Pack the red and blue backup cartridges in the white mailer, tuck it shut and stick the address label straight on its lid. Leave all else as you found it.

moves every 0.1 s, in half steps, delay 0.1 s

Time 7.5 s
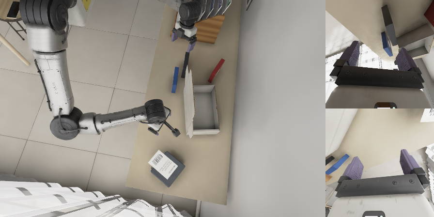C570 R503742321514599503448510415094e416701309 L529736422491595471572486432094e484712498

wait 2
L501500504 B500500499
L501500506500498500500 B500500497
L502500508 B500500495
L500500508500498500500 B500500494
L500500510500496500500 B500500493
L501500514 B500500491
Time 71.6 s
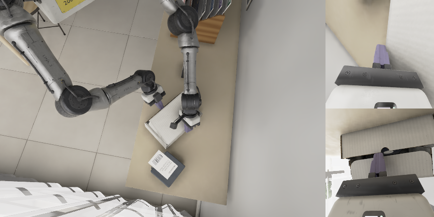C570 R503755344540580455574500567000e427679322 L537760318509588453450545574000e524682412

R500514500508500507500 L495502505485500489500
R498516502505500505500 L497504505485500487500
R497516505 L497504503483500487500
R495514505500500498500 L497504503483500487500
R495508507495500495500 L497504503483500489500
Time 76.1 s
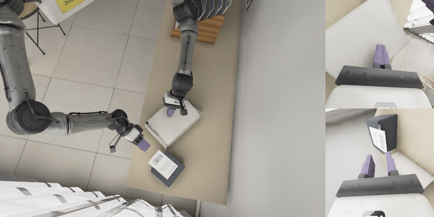C570 R486746294567550445462587532030e400666303 L512750334473582450404471504000e531693437

L498514500507492513500
L500516500506492511500
L500518500508492510500
L502516500508492510500
L502516500506492511500
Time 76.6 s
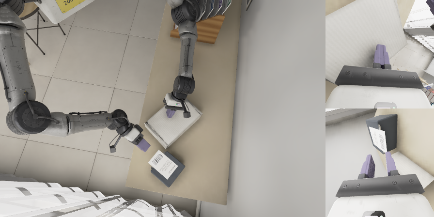C570 R486746294567550445462587532030e400666303 L512753334467582454408461495000e529695435

L502518500506490511500
L502518500506492509500
L502514500506494509500
L500508500503496505500
L502502502502498502500
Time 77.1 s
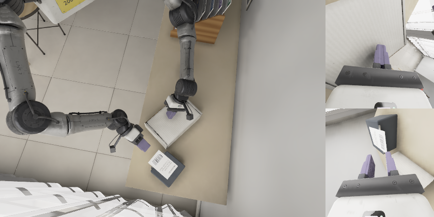C570 R486746294567550445462587532030e400666303 L513756334463582456413453486000e526696433

L515482503505496503500
L531464504508492509500
L558464504514486516500
L575478505517484523500
L581486505520482524500
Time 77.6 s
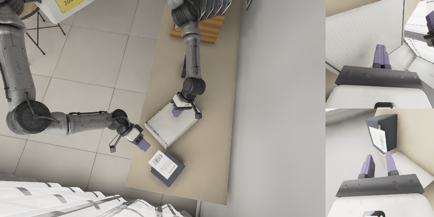C570 R487746294567550445462587532030e400666303 L519751335460582458417448478000e529693433

L579486506521482524500
L569488506519484521500
L554492505514486516500
L529496502508492509500
hold
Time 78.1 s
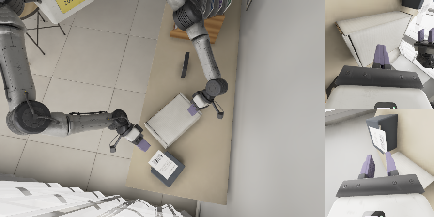C570 R487746294567550445462587532030e400666303 L539748336449579465435438456000e530686424

hold
hold
R509516492494500493500
R519534482487500486500
R523546481486500483500
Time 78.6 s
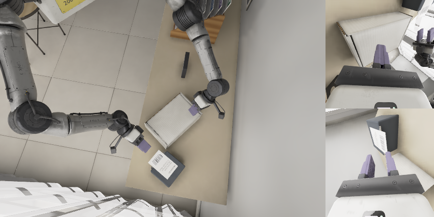C570 R488749292568546444464589530030e400667303 L539748336449579465435438456000e530685422

R524542480486498481496
R528532476488498484500 L500500500
R531518473492500490470
R533508473494500493500e536516523
R530504477495500497500
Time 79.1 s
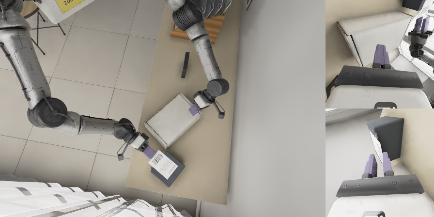C570 R494756287574532440476595520017e406681312 L539748336449579465435438456000e530685423

R501500496500500500504
hold
hold
hold
hold
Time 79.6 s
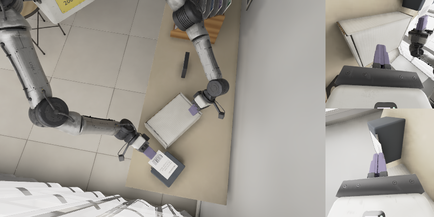C570 R495756286574531440476595520005e407681312 L539748336449579465435438456000e530685422

hold
R497504505500500498516
R493504506498500498500
hold
hold
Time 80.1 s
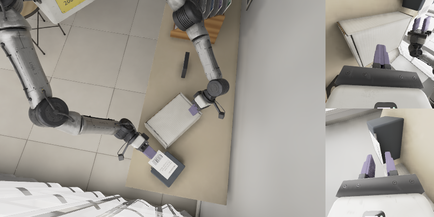C570 R494757287574530440477595519028e406682313 L539748336449579465435438456000e530685423

R509500494
R516500488500500498496
R521500485
R519502486
R510502490
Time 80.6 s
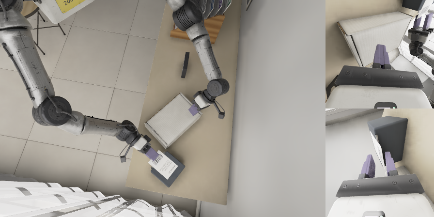C570 R497757284574529440477596519028e408683314 L539748336449579465435438456000e530685423

hold
hold
R500500500500500500476
hold
hold
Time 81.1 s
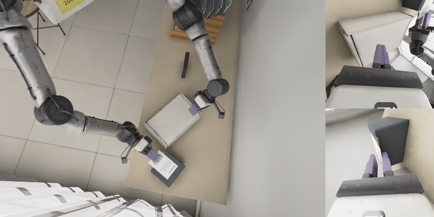C570 R498757283574529440477596519011e410683315 L539748336449579465435438456000e530685423

hold
hold
hold
R503490497497500497500
R505474497492500491500
